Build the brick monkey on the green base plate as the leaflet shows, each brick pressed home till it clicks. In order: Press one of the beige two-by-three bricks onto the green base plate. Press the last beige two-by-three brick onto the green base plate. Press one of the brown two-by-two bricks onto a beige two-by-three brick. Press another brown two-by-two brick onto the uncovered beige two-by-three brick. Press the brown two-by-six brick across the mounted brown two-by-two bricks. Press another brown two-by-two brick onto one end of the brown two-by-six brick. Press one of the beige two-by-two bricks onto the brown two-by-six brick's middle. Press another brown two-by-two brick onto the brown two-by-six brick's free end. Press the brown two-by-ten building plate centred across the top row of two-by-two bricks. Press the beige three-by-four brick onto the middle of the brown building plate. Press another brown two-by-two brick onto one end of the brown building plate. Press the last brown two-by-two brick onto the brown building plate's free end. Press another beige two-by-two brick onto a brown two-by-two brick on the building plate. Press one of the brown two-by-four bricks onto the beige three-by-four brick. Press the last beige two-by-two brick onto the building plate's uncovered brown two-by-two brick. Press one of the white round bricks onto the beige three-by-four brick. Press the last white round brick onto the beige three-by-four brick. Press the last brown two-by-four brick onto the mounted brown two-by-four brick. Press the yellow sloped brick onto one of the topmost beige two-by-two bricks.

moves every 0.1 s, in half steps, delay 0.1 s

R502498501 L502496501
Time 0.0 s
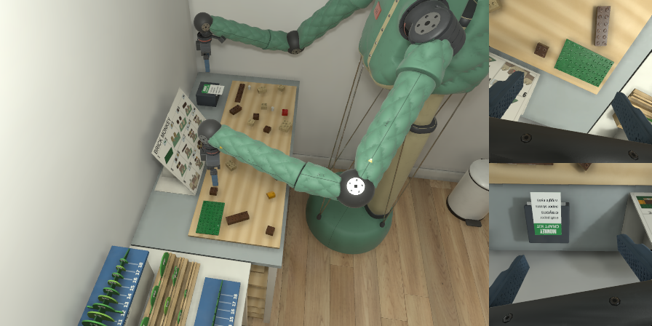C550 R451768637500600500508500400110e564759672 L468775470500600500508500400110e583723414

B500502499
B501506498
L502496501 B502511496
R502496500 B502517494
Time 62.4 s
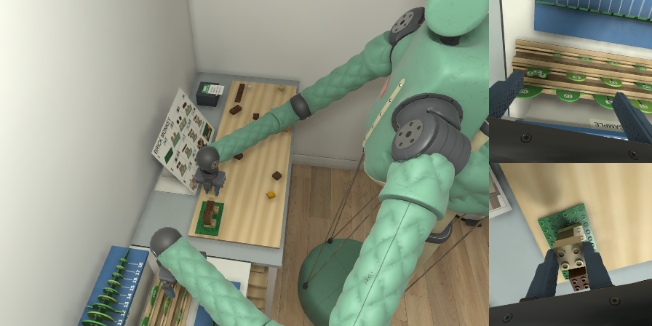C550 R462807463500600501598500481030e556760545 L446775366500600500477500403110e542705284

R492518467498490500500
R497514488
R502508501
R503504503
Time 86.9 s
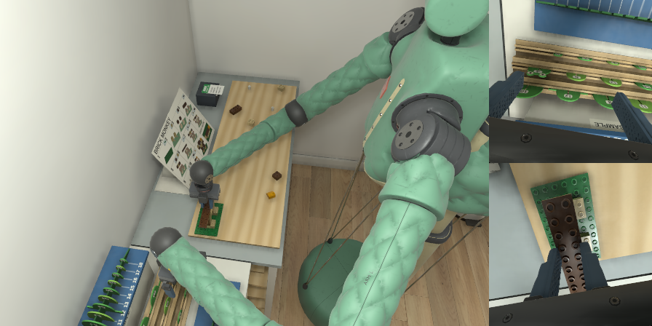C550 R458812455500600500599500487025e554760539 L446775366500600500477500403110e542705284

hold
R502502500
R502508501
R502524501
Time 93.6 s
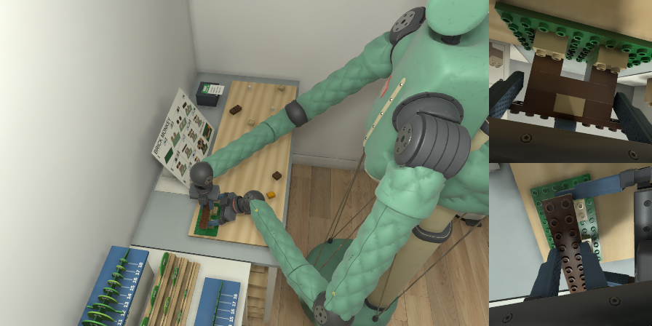C550 R458813455500600500599500487025e554761538 L458822455414550511487500401110e563772339

L504498501500500500460
L502498500500500500460
L502498500500500500460
L500498502500500502490
L500498502500500500490
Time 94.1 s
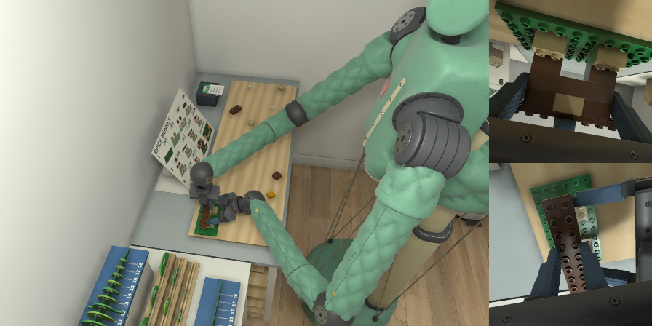C550 R458813455499600500599501487025e554761538 L458822455414550511487500401095e564772339

L500498502500500500490
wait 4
R504500501
R504496499 L500500502
R502490500 L500502502
R504486499 L499504502
R504480499 L500506502
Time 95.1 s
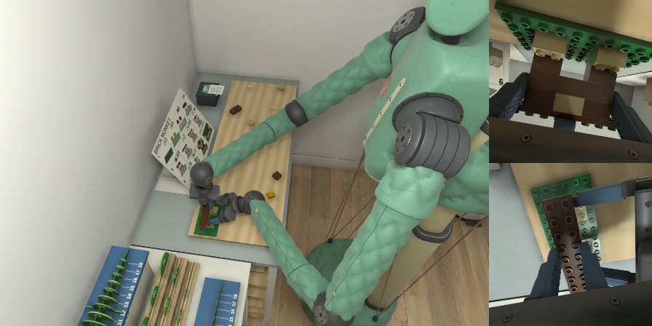C550 R458813455499600500599501487025e554761538 L458822455414550511487500401095e564772340

R506476499500500498500 L500508502
R504474499 L500510500
R501474498 L500512500
R501476498
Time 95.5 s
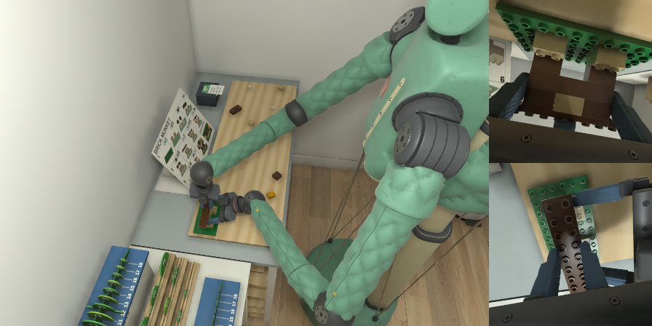C550 R458812456500600500599500487025e554760539 L458821456413548512487501401095e564772340

hold
R502496501
hold
hold
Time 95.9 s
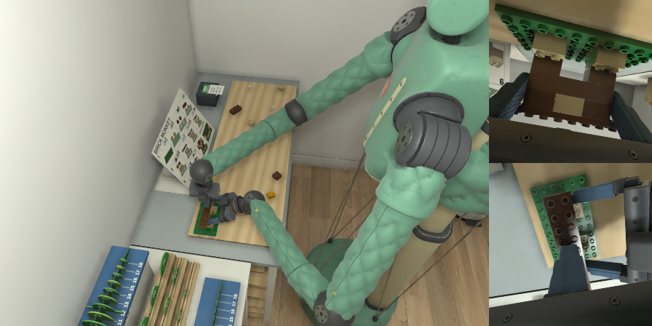C550 R458810455500600500599500487000e553760538 L458822456414549511487500401095e564772340

L500498502500500500500
hold
hold
hold
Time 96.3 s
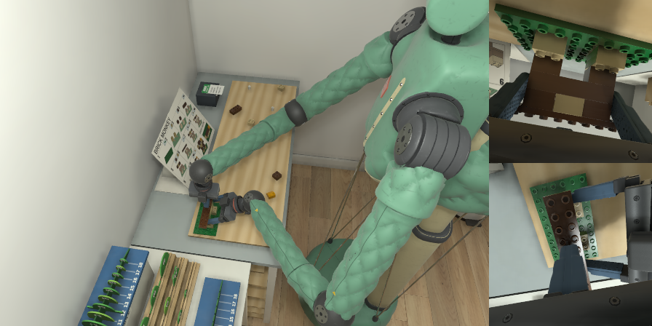C550 R458810455500600500599500487000e553760539 L458822456414549511487500401095e564773340

hold
R504496501500500500540
R503496497500500500540
R499496480500500500540 L504500499
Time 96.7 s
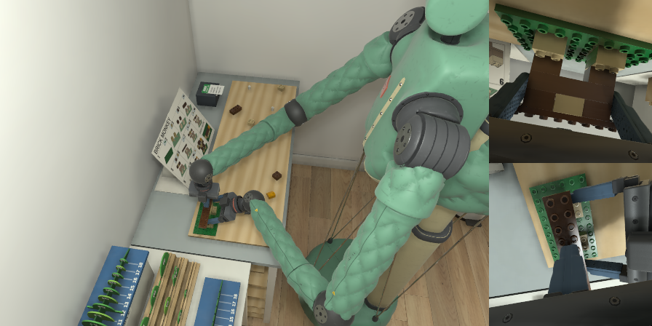C550 R458810455500600500599500487000e553760538 L458822456414549511487500401095e564772340

R494498458500500500540 L502502500
R492498442500500502525 L502504500
R492498434 L500506500
R492504434
